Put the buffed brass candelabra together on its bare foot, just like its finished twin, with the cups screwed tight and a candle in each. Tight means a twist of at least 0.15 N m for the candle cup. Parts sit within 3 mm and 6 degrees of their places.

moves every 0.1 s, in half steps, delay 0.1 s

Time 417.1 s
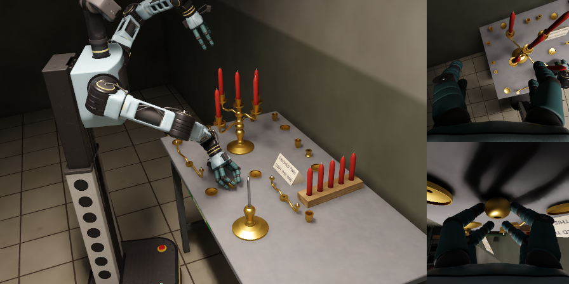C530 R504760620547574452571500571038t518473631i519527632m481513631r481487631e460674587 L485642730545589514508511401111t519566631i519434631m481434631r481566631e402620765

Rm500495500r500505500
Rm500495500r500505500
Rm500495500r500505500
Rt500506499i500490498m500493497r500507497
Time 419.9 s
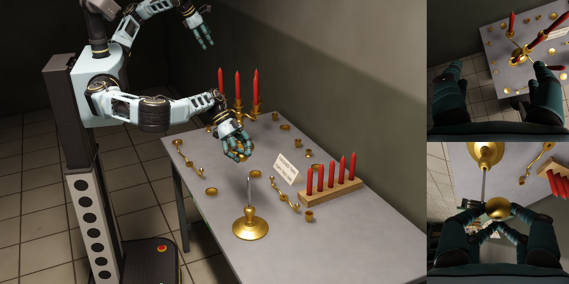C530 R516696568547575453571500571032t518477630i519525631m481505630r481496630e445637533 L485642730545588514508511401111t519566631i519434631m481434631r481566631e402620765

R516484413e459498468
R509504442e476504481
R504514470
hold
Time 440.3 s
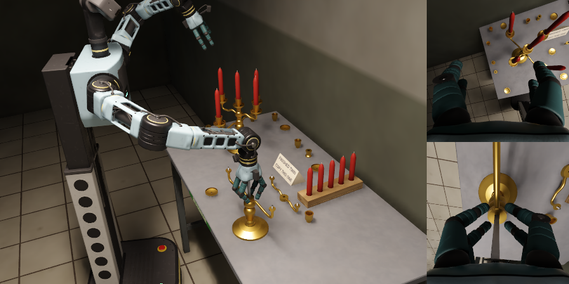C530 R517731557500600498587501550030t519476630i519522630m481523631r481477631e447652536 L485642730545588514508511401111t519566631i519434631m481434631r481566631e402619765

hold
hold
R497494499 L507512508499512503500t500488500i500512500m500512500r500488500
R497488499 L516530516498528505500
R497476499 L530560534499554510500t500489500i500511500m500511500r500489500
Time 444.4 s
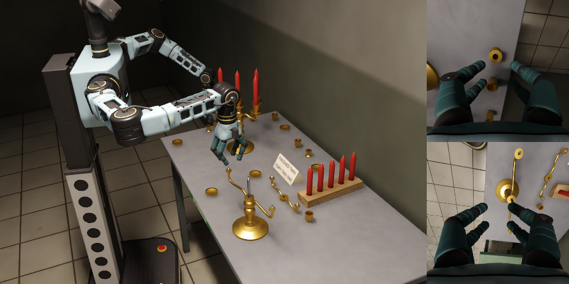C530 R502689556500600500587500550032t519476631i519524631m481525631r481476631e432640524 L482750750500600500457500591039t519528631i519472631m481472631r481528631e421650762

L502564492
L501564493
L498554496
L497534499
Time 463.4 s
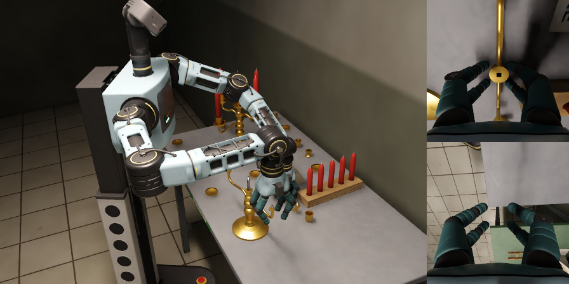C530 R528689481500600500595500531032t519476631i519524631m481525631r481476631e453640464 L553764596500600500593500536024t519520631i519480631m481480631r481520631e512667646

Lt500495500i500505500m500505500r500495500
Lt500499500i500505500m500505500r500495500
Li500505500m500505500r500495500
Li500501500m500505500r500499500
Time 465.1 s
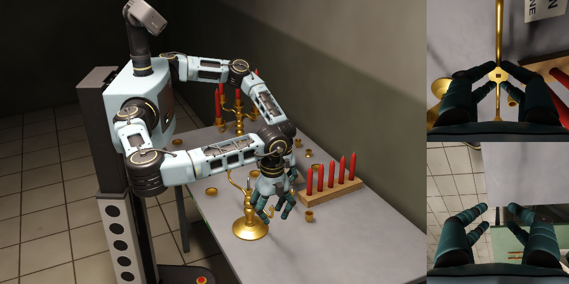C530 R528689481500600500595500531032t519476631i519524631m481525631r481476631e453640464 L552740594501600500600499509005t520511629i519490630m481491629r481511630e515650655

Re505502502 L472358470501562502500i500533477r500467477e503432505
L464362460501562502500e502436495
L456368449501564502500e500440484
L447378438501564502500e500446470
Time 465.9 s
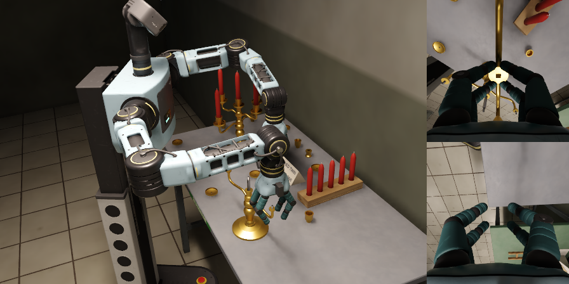C530 R528690481500600500595500531032t519476631i519524631m481525631r481476631e453640464 L539702578500600500584500446004t520511629i519490630m481491629r481511630e515633649

L405456406500562500500
L403484407500560500500e493498417
L406512412498558501500e491508418
L422532429498548501500e491514430
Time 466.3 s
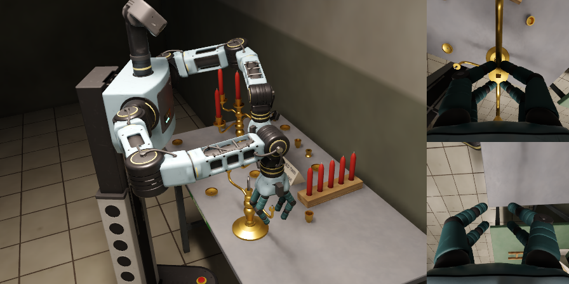C530 R528689481500600500595500531032t519476631i519524631m481525631r481476631e453640464 L526696564501600501563500422004t520511629i519490630m481491629r481511630e515631638

L446544452498532501500
L468540474
hold
Lt498482491i501533477m501531478r501466476
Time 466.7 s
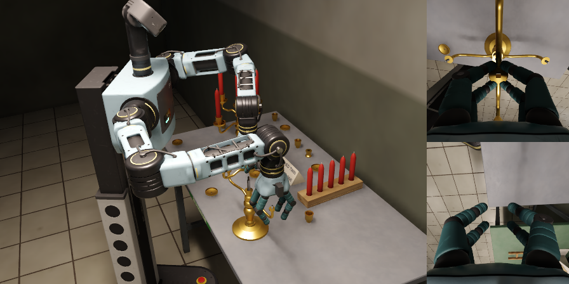C530 R528690481500600500595500531032t519476631i519524631m481525631r481476631e453640464 L517702556500600501548500412004t520511629i519490630m481491629r481511630e514634631

hold
hold
hold
hold
hold
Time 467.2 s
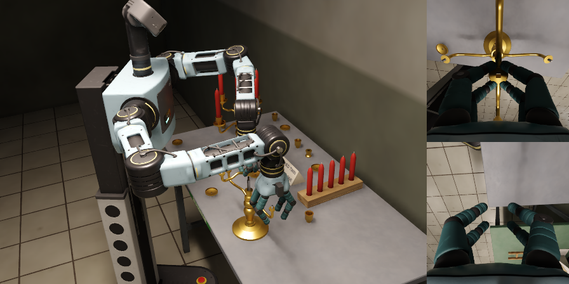C530 R528690481500600500595500531032t519476631i519524631m481525631r481476631e453640464 L517703556500600500548500412005t520511629i519490630m481491629r481511630e514634631

L498504505498502501500
L498510508499502503500
L496520509i501533477m501531478r501466476
L497526506i501533477m501531478r501466476
L496528505i501533477m501531478r501466476
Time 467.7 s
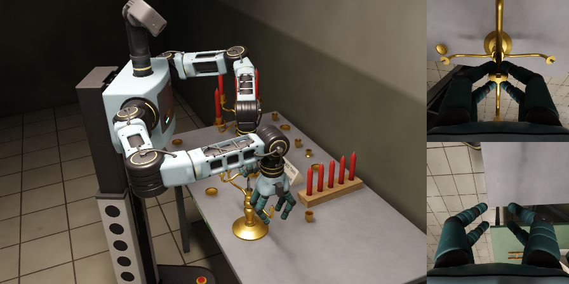C530 R528689481500600500595500531032t519476631i519524631m481525631r481476631e453640464 L517706556499600500547500412005t520511629i519490630m481491629r481511630e514636632

L497526504i501533477m501531478r501466476
L497524504i501533477m501531478r501466476
L497524504i501533477m501531478r501466476
L497526504i501533477m501531478r501466476
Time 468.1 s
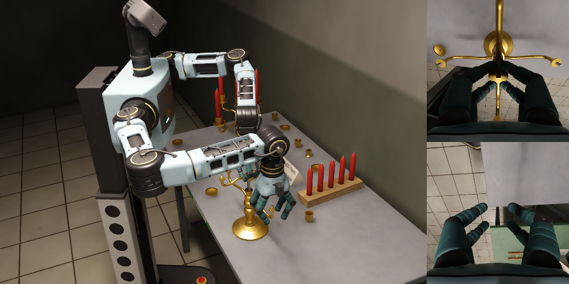C530 R528690481500600500595500531032t519476631i519524631m481525631r481476631e453640464 L517710556499600500547500412005t520511629i519490630m481491629r481511630e514638632

L499530503i502533477m502531478r502466476
L499540503500498500500t498483492i502533477m502531478r502466476
L498548501i502533477m502531478r502466476
L496546502i502533477m502531478r502466476
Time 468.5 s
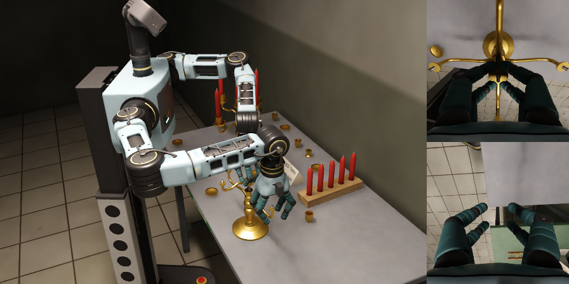C530 R528689481500600500595500531032t519476631i519524631m481525631r481476631e453640464 L517716556498600500548501412005t520511629i519490630m481491629r481511630e514642631

L497536504499498498500t498482491i502533477m502531478r502466476
L497522504i502533477m502531478r502466476e501504493
Li502533477m502531478r502466476e498500496
Li502533477m502531478r502466476
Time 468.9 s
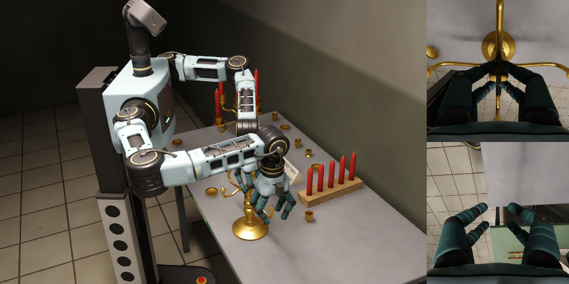C530 R528689481500600500595500531032t519476631i519524631m481525631r481476631e453640464 L517721557499600500548500413005t520511629i519490630m481491629r481511630e514643630

Li502533477m502531478r502466476
Li502533477m502531478r502466476
Li502533477m502531478r502466476
Lt499487494i502526484m502525485r502473483
Lt499495498i501510496m501509496r501490496
Lt500501500i500499500m500499500r500501500
Lt500503500i500497500m500497500r500503500
Lt500505500i500496500m500495500r500504500
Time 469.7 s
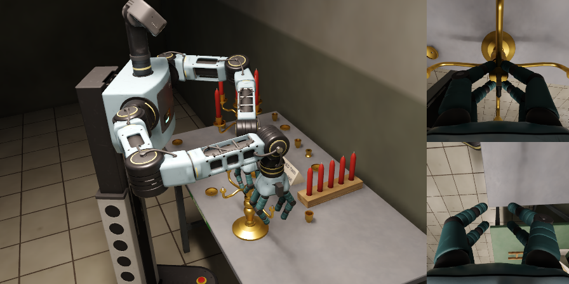C530 R528689481500600500595500531032t519476631i519524631m481525631r481476631e453640464 L517721557499600500548500413008t520513629i519488630m481489630r481513630e514643630

Lt499511501i500488500m500487500r500511500
Lt499513501i500487500m500485500r500512500
Lt499507501m500490501
Lt499501501i500497501m500497501r500503501
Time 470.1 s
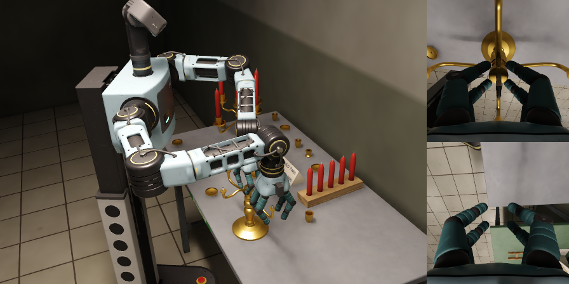C530 R528690481500600500595500531032t519476631i519524631m481525631r481476631e453640464 L517721557499600500548500413032t519525630i519477631m481477630r481523631e514643630

hold
Lr500499500
Li500501500r500499500
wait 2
L498484501
L498464501
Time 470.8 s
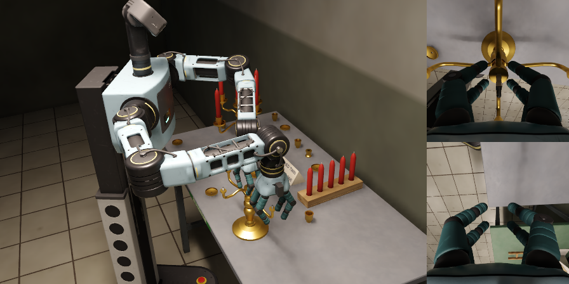C530 R528689481500600500595500531032t519476631i519524631m481525631r481476631e453640464 L517721557499600500548500413032t518524631i519476631m481476631r481524631e514643630

L497430504500496500500
L496402509500490500500
L494380517500484500500e500436525
L491370525500480500500
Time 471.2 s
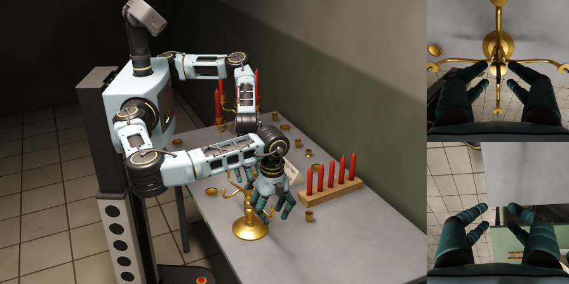C530 R528690481500600500595500531032t519476631i519524631m481525631r481476631e453640464 L517711557499600500551500414032t518524631i519476631m481476631r481524631e514637633

L487368539500476500500
L484370554501476502500
L479382573503474501500
L475394591503474501500e490444585
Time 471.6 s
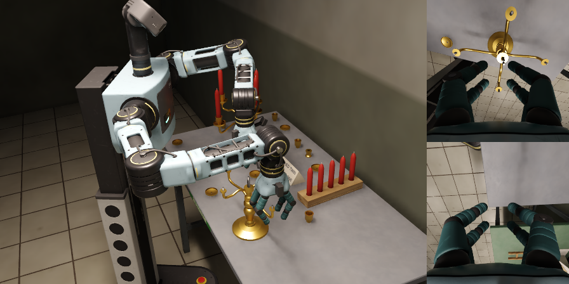C530 R528690481500600500595500531032t519476631i519524631m481525631r481476631e453640464 L515691562500600499561499421032t518524631i519476631m481476631r481524631e514627641

L469406606503474501500e486450599
L467416614501474502500e480456605
L464420618501474502500e474464610
L464422618503474501500e467468610
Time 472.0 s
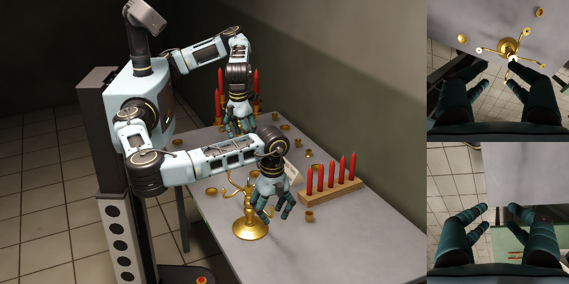C530 R528689481500600500595500531032t519476631i519524631m481525631r481476631e453640464 L511677578500600499571499430032t518524631i519476631m481476631r481524631e511620657

L465424620503474501500e460474606
L467424619503476501500e454478603
L466426617504476503500
L468430611504476503500
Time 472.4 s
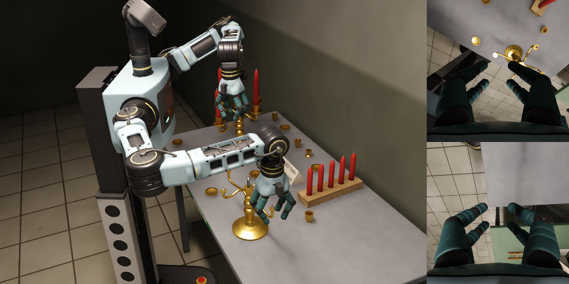C530 R528689481500600500595500531032t519476631i519524631m481525631r481476631e453640464 L506665595501600499580498440032t518524631i519476631m481476631r481524631e505616674

L471440593504480503500
L478456572503484501500
L486472544
hold
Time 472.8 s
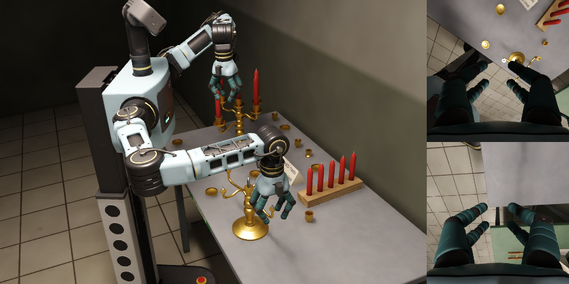C530 R528689481500600500595500531032t519476631i519524631m481525631r481476631e453640464 L502656609501600499586499448032t518524631i519476631m481476631r481524631e498616685

L497494511
hold
hold
hold
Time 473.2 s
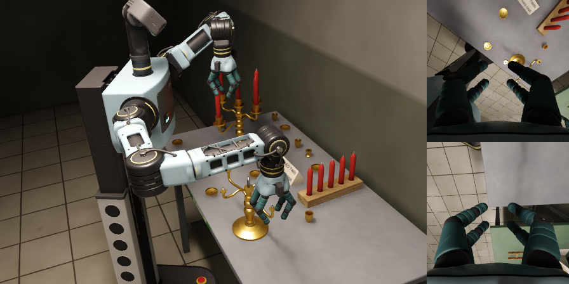C530 R528689481500600500595500531032t519476631i519524631m481525631r481476631e453640464 L502655611500600500586500449032t518524631i519476631m481476631r481524631e498616685

hold
B501500505
B503501513
B505502523
B507504533
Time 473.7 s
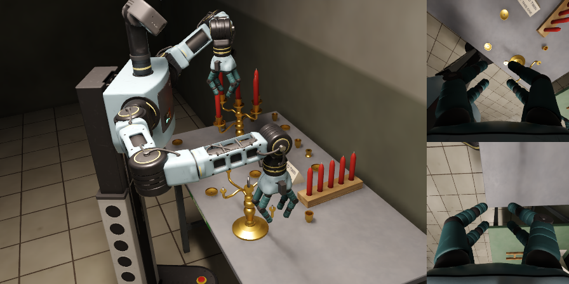C530 R532689484500600500594500534032t519476631i519524631m481525631r481476631e458640466 L502655613500600500588500452032t518524631i519476631m481476631r481524631e496616688

B509505543
B511505552
B513506559
B514507566
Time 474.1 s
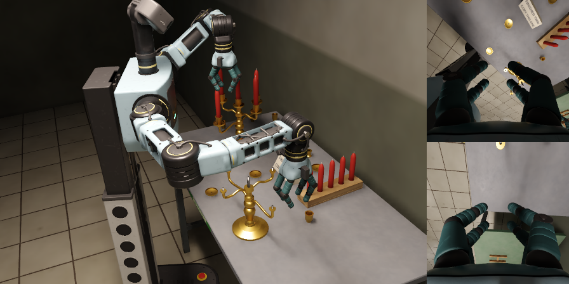C530 R551689503500600500588500547032t519476631i519524631m481525631r481476631e480640474 L503655626500600500594500465032t518524631i519476631m481476631r481524631e486616699

B515508572
B516508578
B517509582
B517509584
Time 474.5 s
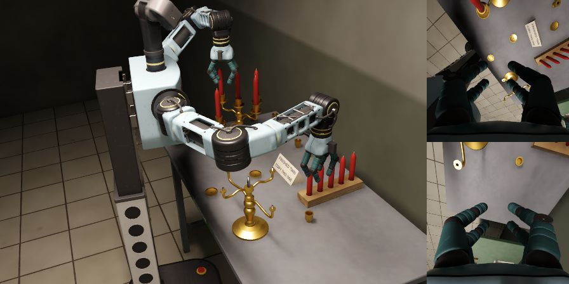C530 R574690535500600500576500565032t519476631i519524631m481525631r481476631e511640492 L500655645500600500599500486032t518524631i519476631m481476631r481524631e468616713

B518509586
B518509587
B518510586
B517509583
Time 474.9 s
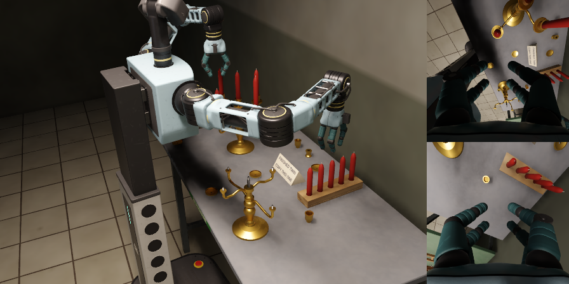C530 R590690577500600500558500581032t519476631i519524631m481525631r481476631e540640519 L492655665500600500599500511032t518524631i519476631m481476631r481524631e444616723

B517509580
B516508576
B515508571
B513506564
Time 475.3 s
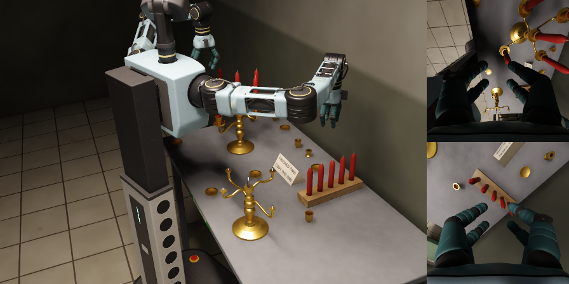C530 R596689617500600500539500592032t519476631i519524631m481525631r481476631e559640549 L481655682500600500595500532032t518524631i519476631m481476631r481524631e422616728

B512506557
B510505548
B508504539
B506503530
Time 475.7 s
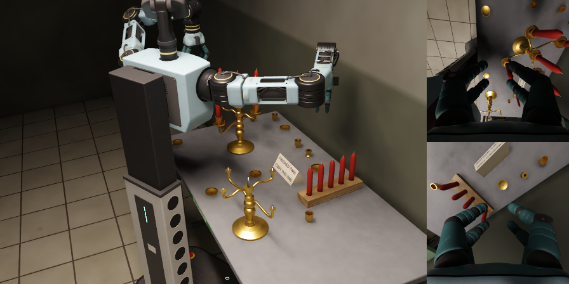C530 R595689643500600500526500597032t519476631i519524631m481525631r481476631e568640570 L472655691500600500589500545032t518524631i519476631m481476631r481524631e407616728

B505502521
B502501511
hold
hold
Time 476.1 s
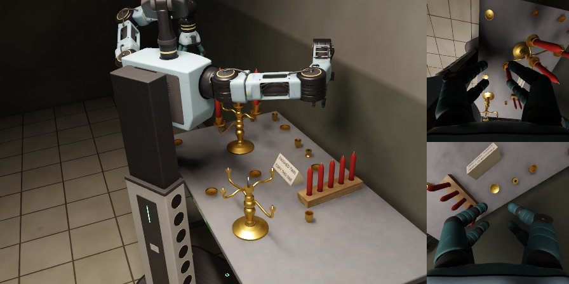C530 R594689650500600500522500598032t519476631i519524631m481525631r481476631e570640577 L469655693500600500587500549032t518524631i519476631m481476631r481524631e402616727

hold
hold
hold
hold
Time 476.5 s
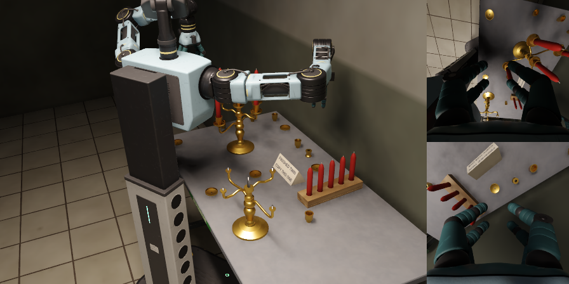C530 R594689650500600500522500598032t519476631i519524631m481525631r481476631e570640577 L469655693500600500587500549032t518524631i519476631m481476631r481524631e403616727

hold
hold
R496514505500504500500t500496500i500504500m500504500r500496500
R496534514500506500500
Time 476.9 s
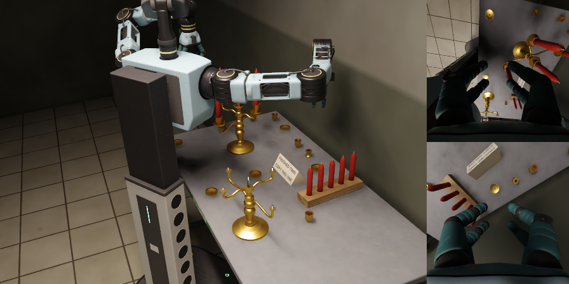C530 R594690650500600500522500598034t519475631i519525631m481525631r481475631e570640577 L469655693500600500587500549032t518524631i519476631m481476631r481524631e403616727

R495566528500512500500m500503500
R495592537500518500500
R494614547500522500500
R496626550502526499500
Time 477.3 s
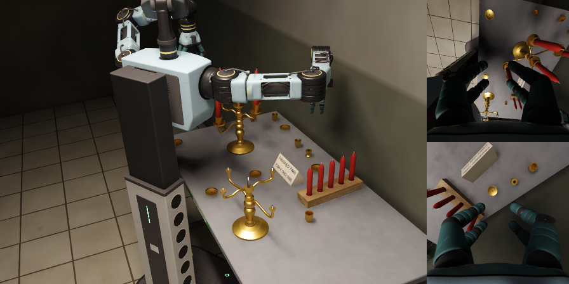C530 R594702655499600500530501595040t519472631i519528631m481528631r481472631e571643582 L469655693500600500587500549032t518524631i519476631m481476631r481524631e403616727

R498632551501526497500
R501634552501526497500e503538571
R506634552502526499500
R506634549502526499500
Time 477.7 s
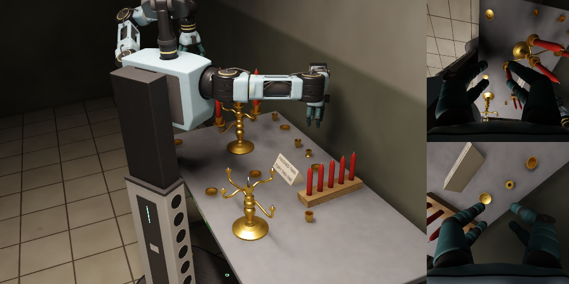C530 R594722663499600499543501590040t519472631i519528631m481528631r481472631e572649592 L469655693500600501587500549032t518524631i519476631m481476631r481524631e403616727

R506632545504526498500
R505628538503524496500
R502608529503520496500
R500584516501516497500
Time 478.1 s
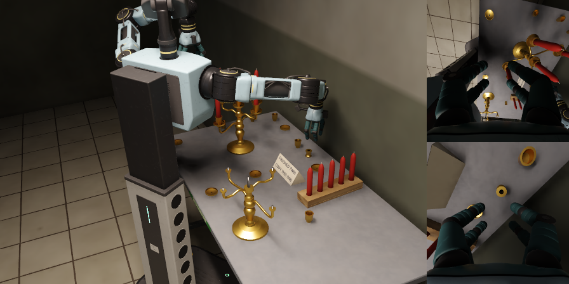C530 R595742669499600499554501584040t519472631i519528631m481528631r481472631e570657603 L469655693500600501587500549032t518524631i519476631m481476631r481524631e403616727

R498552508
R497528504502506499500
R498510501
hold
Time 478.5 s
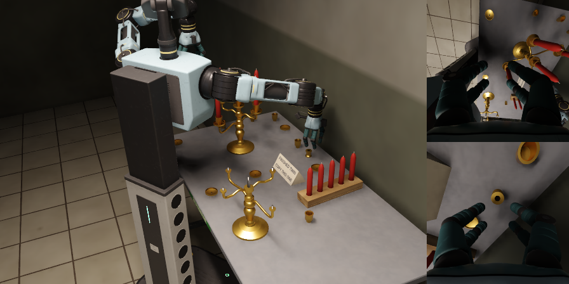C530 R595749670500600500558501582040t519472631i519528631m481528631r481472631e568661606 L469655693500600500587500549032t518524631i519476631m481476631r481524631e403616727

hold
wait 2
R497514499500498500500
R497532499
R497554499502496499500
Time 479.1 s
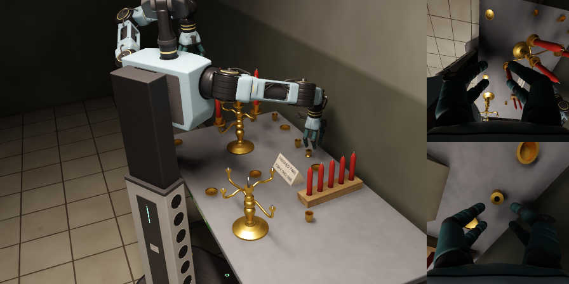C530 R595750671500600500557500582040t519472631i519528631m481528631r481472631e568662607 L469655693500600500587500549032t518524631i519476631m481476631r481524631e403616727

R497564499501496497500
R497562499
R496552497
R497534499e487514523
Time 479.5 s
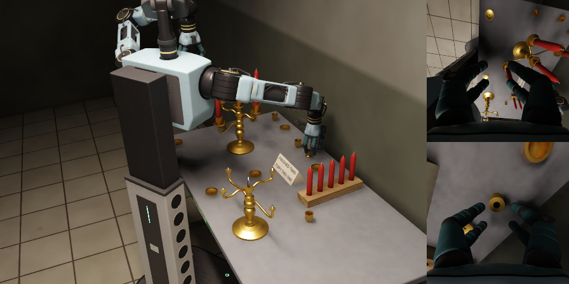C530 R595759671500600500556500583040t519472631i519528631m481528631r481472631e565667610 L469655693500600500587500549032t518524631i519476631m481476631r481524631e403616727

Re493506516
hold
hold
hold
